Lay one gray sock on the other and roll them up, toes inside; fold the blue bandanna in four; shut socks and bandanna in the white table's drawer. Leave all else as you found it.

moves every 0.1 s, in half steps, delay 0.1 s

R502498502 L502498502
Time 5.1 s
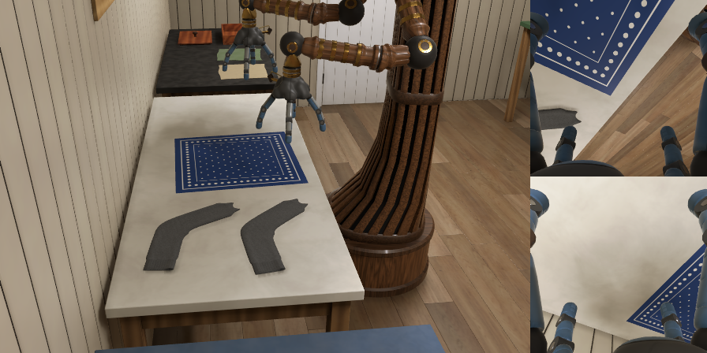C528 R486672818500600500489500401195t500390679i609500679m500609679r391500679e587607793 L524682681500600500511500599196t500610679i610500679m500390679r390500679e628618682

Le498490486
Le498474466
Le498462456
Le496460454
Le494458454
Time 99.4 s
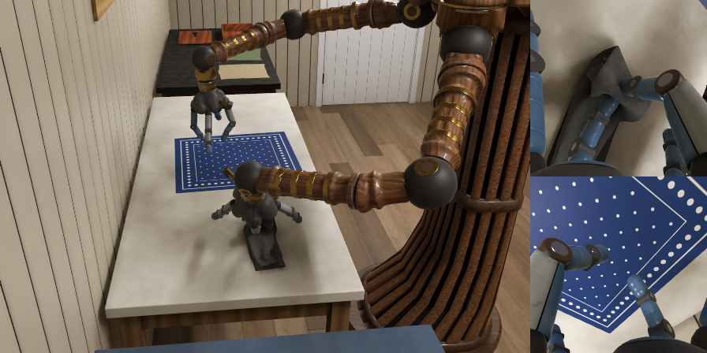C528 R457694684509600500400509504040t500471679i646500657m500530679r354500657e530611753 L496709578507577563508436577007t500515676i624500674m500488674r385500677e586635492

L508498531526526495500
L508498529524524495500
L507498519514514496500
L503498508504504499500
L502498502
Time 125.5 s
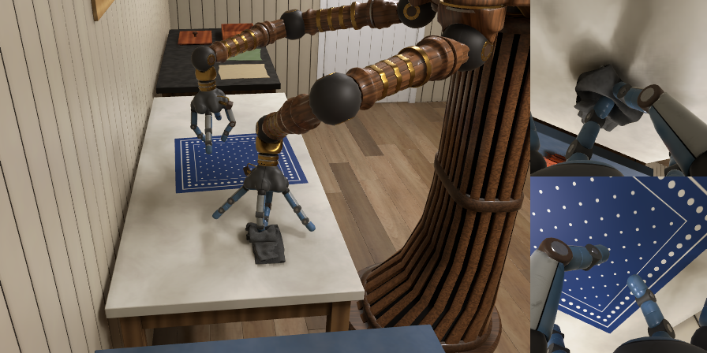C528 R457694684509600500400509504040t500471679i646500657m500530679r354500657e530611753 L500717577493594468521533592005t500503678i642500661m500478678r362500664e539598517

Li492500506r505500504
Li492500506r505500503
Li492500505r504500503
Li492500505
Li493500504r499500499
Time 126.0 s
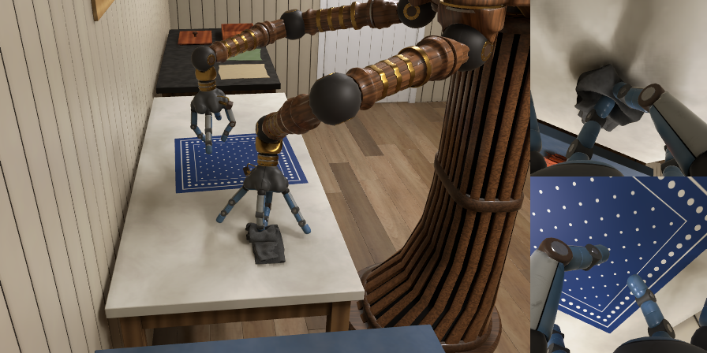C528 R457694684509600500400509504040t500471679i646500657m500530679r354500657e530611753 L500717577493594468521533592005t500503678i629500670m500479678r372500672e539598517

Li492500504
hold
Li494500503
Li494500503
L504496497508500499500
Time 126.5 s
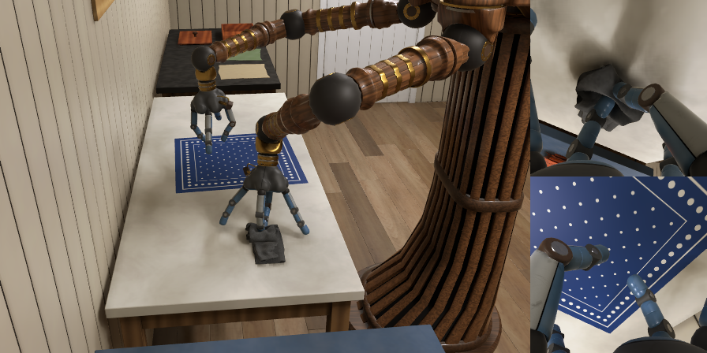C528 R457694684509600500400509504040t500471679i646500657m500530679r354500657e530611753 L500717577493594468521533592005t500503678i619500676m500479678r376500674e539598517

L503484492520500495500i497500501
L502474486531498494500
L502470484535498493500
L504470483535498493500e564498437
L502472484535496493500e567504441
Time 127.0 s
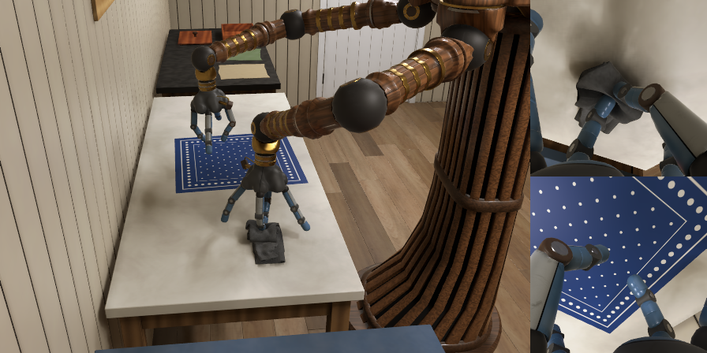C528 R457694684508600500400508504040t500471679i646500657m500530679r354500657e530611753 L500712575498599490521511597004t500504678i615500677m500480678r376500674e550597505

L501472480535496493500e568514447
L501474478535496493500e570524450
L503476475535494493500e569528457
L503478473535494493500
L503480473535494493500
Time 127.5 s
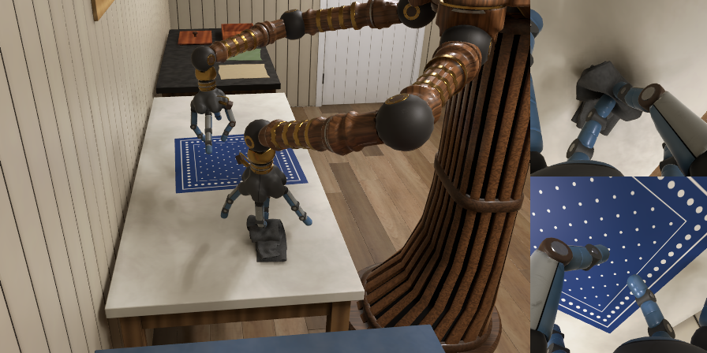C528 R457694684508600500400508504040t500471679i646500657m500530679r354500657e530611753 L500705570504597523517477596003t500504678i615500677m500481678r376500674e570600490

L503484473535494493500
L503488473534494496500
L505496473534492498500
L506504471534492498500e550562495
L504510469534492498500
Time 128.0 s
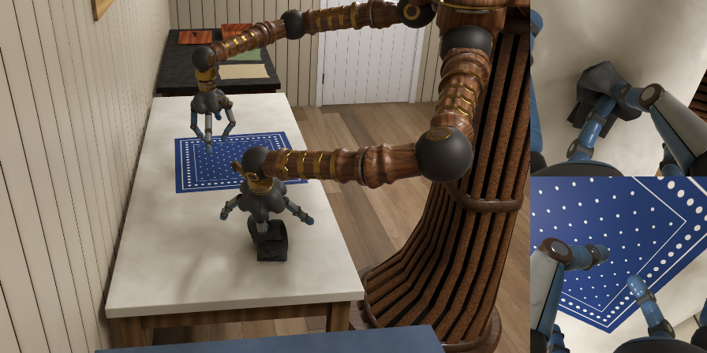C528 R457694684508600500400508504040t500471679i646500657m500530679r354500657e530611753 L501702563505584554509446584003t500504678i615500677m500481678r376500674e588614483

L506514469530490496500
L508520467518488498500
L505524465506488499500
L507526463496488499500
L509522460490488499500e513492494
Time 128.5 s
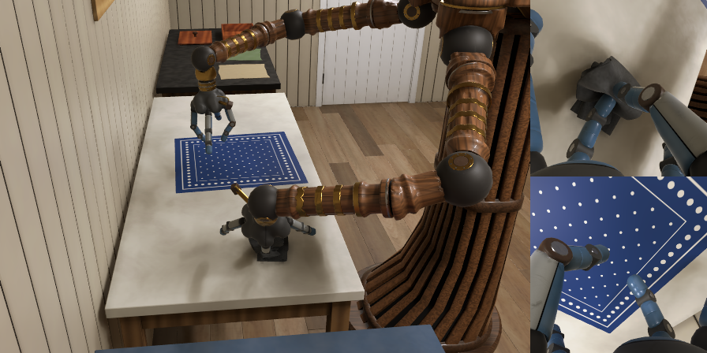C528 R457694684508600500400508504040t500471679i646500657m500530679r354500657e530611753 L502707554500573568500432573003t500504678i615500677m501481678r376500674e600627483

L507514459488488500500e513482490
L507508459488488500500e513480490
L507506461488488500500
L508504467488490500500
L506500483
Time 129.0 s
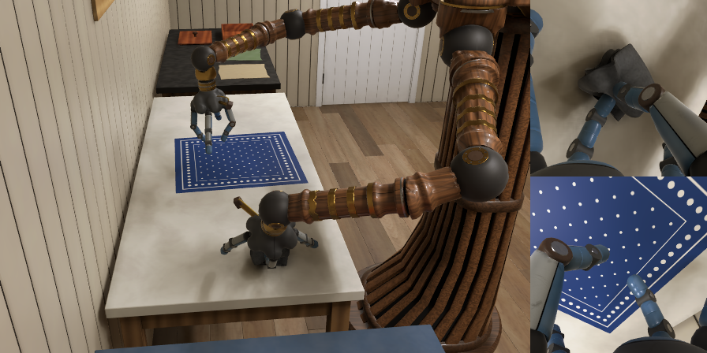C528 R457694684509600500400509504040t500471679i646500657m500530679r354500657e530611753 L503711542493580560491440579003t500504678i615500677m501481678r376500674e606623481

L501498496498498500500
hold
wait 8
Lt500495497i503500499m499508496
Lt500506499i514500493m499501498r492500495
Lt500520501i521500488m499493501r484500489
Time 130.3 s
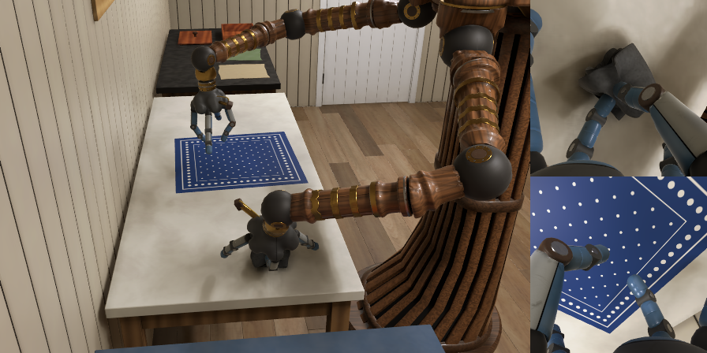C528 R457694684509600500400509504040t500471679i646500657m500530679r354500657e530611753 L503712540492581558490441580003t500504678i617500676m501481678r376500674e607622480

Lt500524501m499489502r478500483
Lt500520500i516500489m500489502r485500488
Lt500509500i512500490m500494501r492500493
Lt500502500
hold
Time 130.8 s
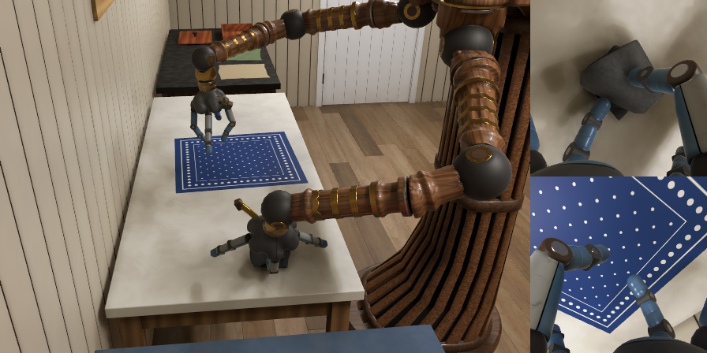C528 R457694684509600500400509504040t500471679i646500657m500530679r354500657e530611753 L503712540492581558490441580041t500531679i643500660m500471679r355500659e607622480

Lr498500498
hold
L504486497494500499500
L505460489482500498500r497500497
L501442490474504499500
L494438499476510499500e455418492
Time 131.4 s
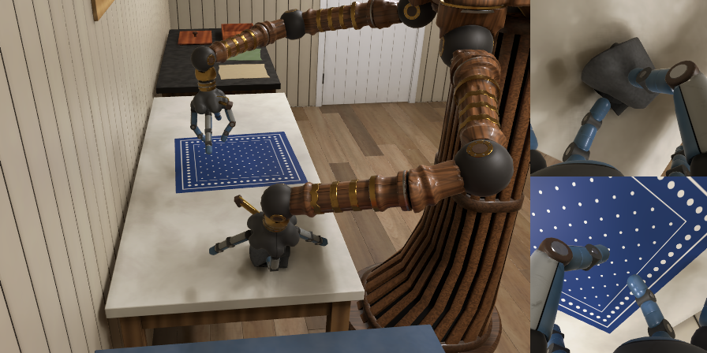C528 R457694684509600500400509504040t500471679i646500657m500530679r354500657e530611753 L503708539493584553489446584040t500530679i646500657m500470679r356500660e606617478

L482444517480518501500
L472454532486528504500
L465460543493534505500
L462462547495534505500
L464468547495534505500
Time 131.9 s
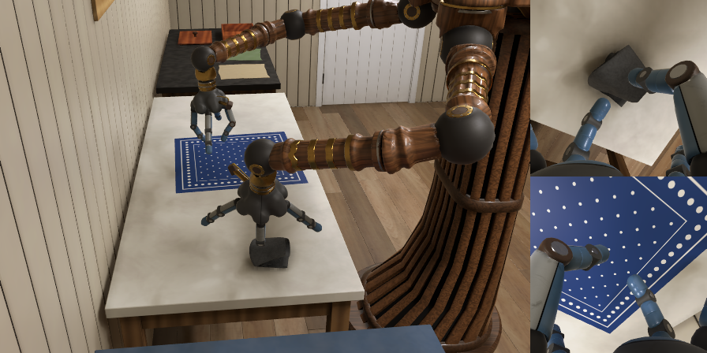C528 R457694684509600500400509504040t500471679i646500657m500530679r354500657e530611753 L498694543500592539509461592040t500530679i646500657m500470679r356500660e592601479

L464474545495536505500
L463482543493536505500e422488537
L465490539493534507500e430488535
L467496537495534507500e434494537
L469500536495536507500e439504538
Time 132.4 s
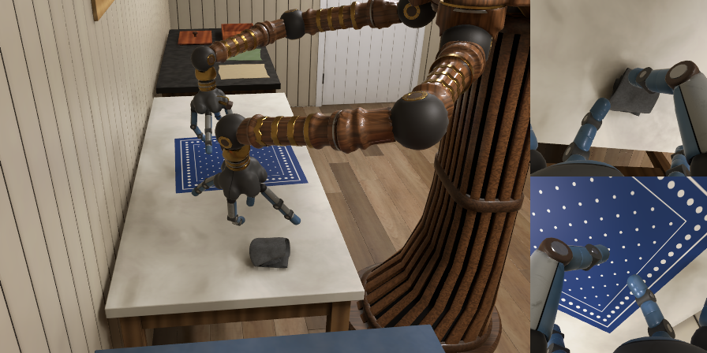C528 R457694684509600500400509504040t500471679i646500657m500530679r354500657e530611753 L487689555508594532541468585040t500530679i646500657m500470679r356500660e573597487

L466502535493534507500e441504540
L466504535493534505500e439504544
L467502537493534505500e442504546
L467502537493534507500e442502548
L469504536493534507500e446498548
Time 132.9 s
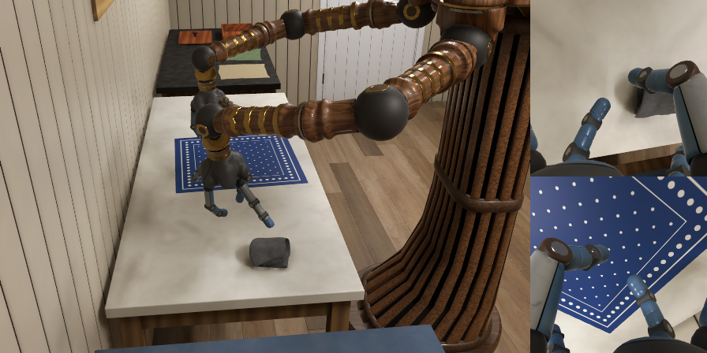C528 R457694684509600500400509504040t500471679i646500657m500530679r354500657e530611753 L477690564512596523570475567040t500530679i646500657m500470679r356500660e558597498

L469504536493534507500e448502549
L466502535493536507500e447504553
L466504535495534507500e451504553
L467504537495534507500e454502552
L466502535493534507500e453502557
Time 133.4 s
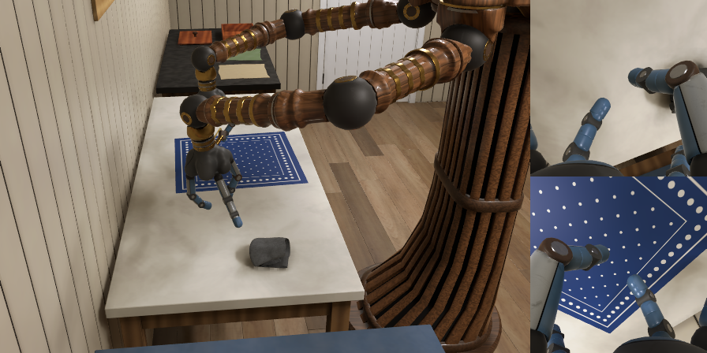C528 R457694684509600500400509504040t500471679i646500657m500530679r354500657e530611753 L467692573513598514590482541040t500530679i646500657m500470679r356500660e545597510

L466504535493534507500e457502556
L468504534493534507500
L468502534493534507500
L468502534493534507500
L476502529495528505500
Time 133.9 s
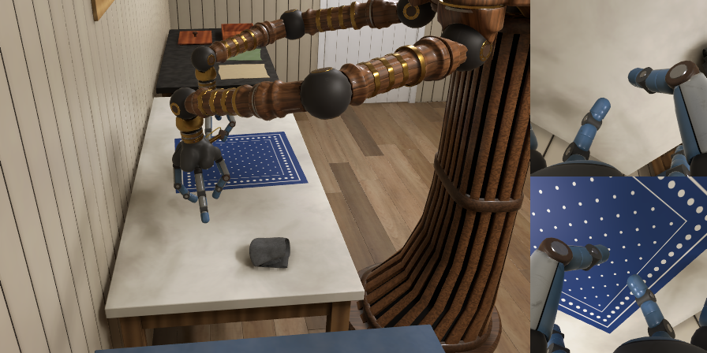C528 R457694684509600500400509504040t500471679i646500657m500530679r354500657e530611753 L457693582511599503599489509040t500530679i646500657m500470679r356500660e534596524

L488500514496514503500
hold
L504498499
hold
B499499500
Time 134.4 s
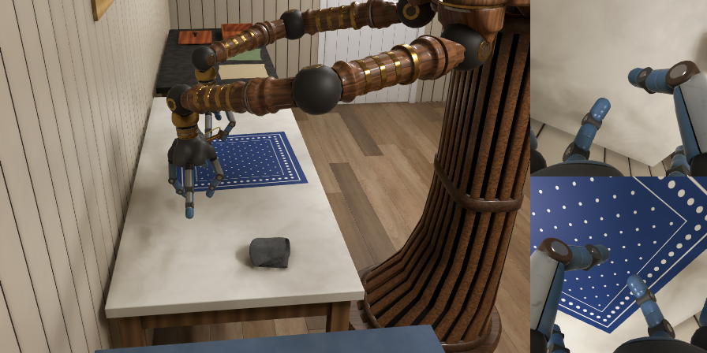C528 R457694684509600500400509504040t500471679i646500657m500530679r354500657e530611753 L453694586509600499599491496040t500530679i646500657m500470679r356500660e531597529

B495494501
B490488503
B484482504
L505494505500500502500 B479475505
B474469506
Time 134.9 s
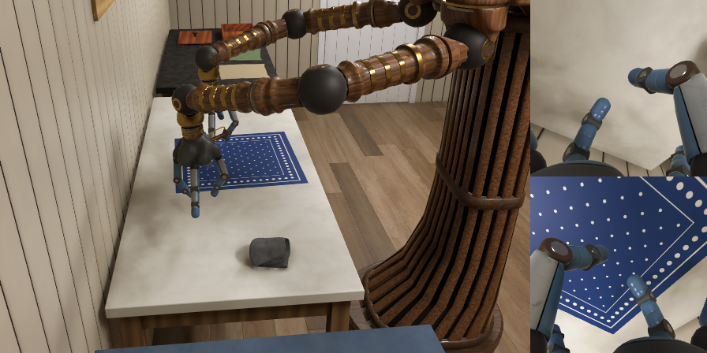C528 R461694687509600500400509503040t500471679i646500657m500530679r354500657e533611757 L458694589509600500600491497040t500530679i646500657m500470679r356500660e536596533

B470464507
L502498502 B466460508
B463456509
B460453509
B458451510
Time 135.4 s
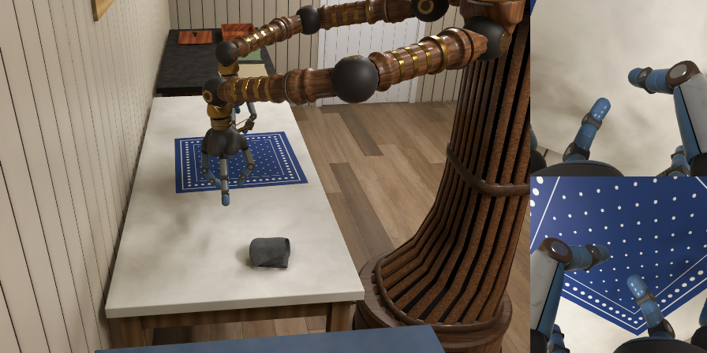C528 R477694703509600500400509500040t500471679i646500657m500530679r354500657e547611775 L477694605509600500600491500040t500530679i646500657m500470679r356500660e557597550

B457449510
B457448510
B457449510
B457450510
B459451510
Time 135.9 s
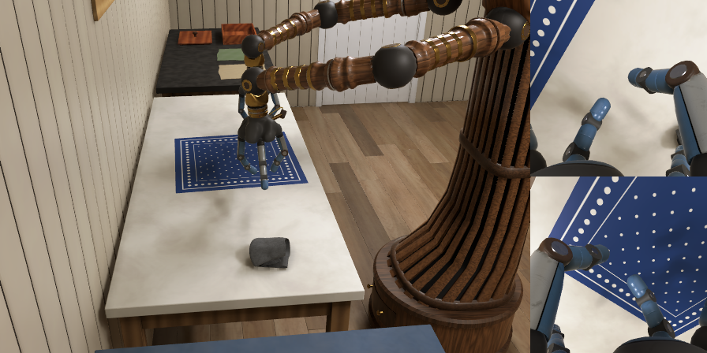C528 R499694725508600500400508497040t500471679i646500657m500530679r354500657e566611799 L502694627508600500600492504040t500530679i646500657m500470679r356500660e585597575

B461454510
B464457509
B468462507
B472467507
B476472506
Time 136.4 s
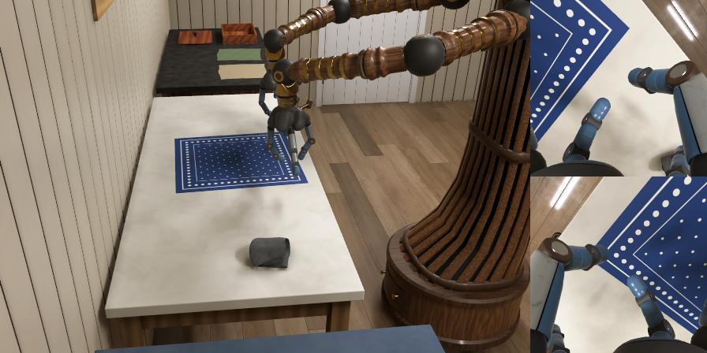C528 R517694745508600500401508493040t500471679i646500657m500530679r354500657e582611821 L524694647508600500599492507040t500530679i646500657m500470679r356500660e608597599

B481477505
B486484503
B491490502
hold
hold
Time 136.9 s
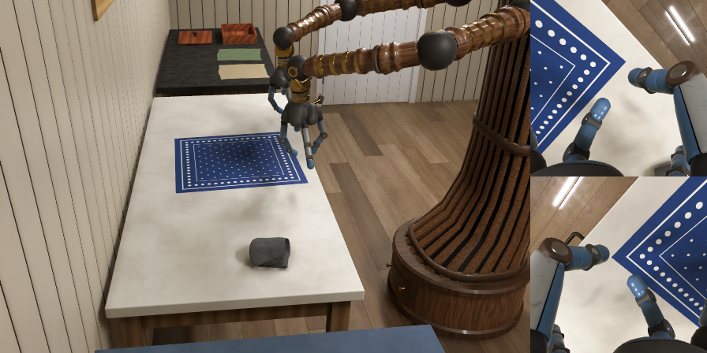C528 R525694754508600500401508491040t500471679i646500657m500530679r354500657e588611831 L534694656508600500599492509040t500530679i646500657m500470679r356500660e618597609

hold
hold
hold
hold
hold
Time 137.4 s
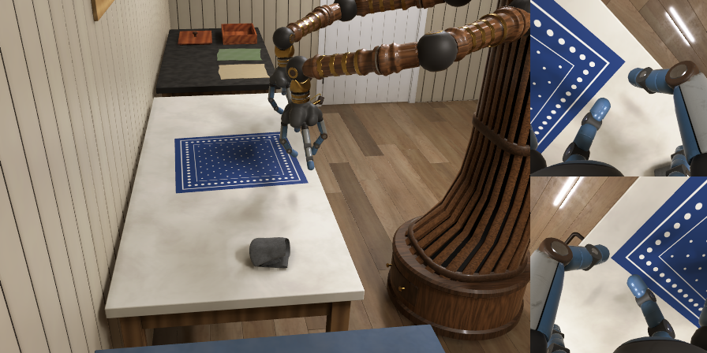C528 R525694753509600501401509491040t500471679i646500657m500530679r354500657e588611831 L534694656509600501599491509040t500530679i646500657m500470679r356500660e619597609

hold
hold
R489538508t500504500m500497500 L503538510t500497500m500503500r498500498
R478578515500498500500t500505500m500495500 L504578518500498500500t500495500m500505500
R476592515e501544464 L505592520t500499499i500500501m500503499e482556533
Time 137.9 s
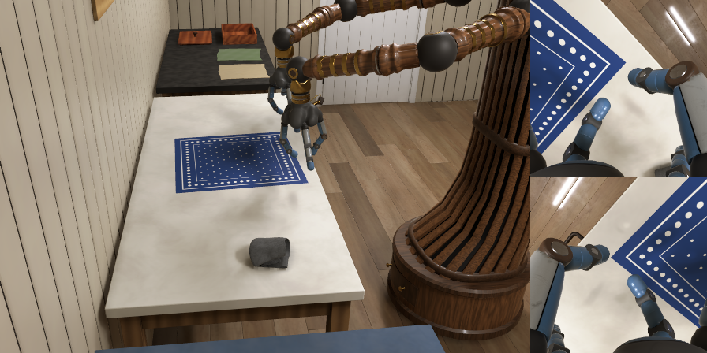C528 R524697754509600501401509491038t500472679i646500657m500530679r354500657e589613830 L534697657508600501599492509039t500529679i646500657m500471679r357500660e618599610

R478584515t500503499i499500501m500496499r501500501e500536466 L502582516t500495498i498500503m500507497r499500499e486546534
R489568510t500506497i495500505m500492496r504500503e502534469 L503564510t500499500i500500501m500502500r497500497e491542525
R499548504t500499500i501500500m500499500r501500500e503528477 L504548503t500496499i498500502m500505498r498500498e495534521
R504526503500498502500t500498501i501500499r499500498 L506524501t500495498i495500504m500507497r501500501
Lt500501501i501500499m500498501r495500496
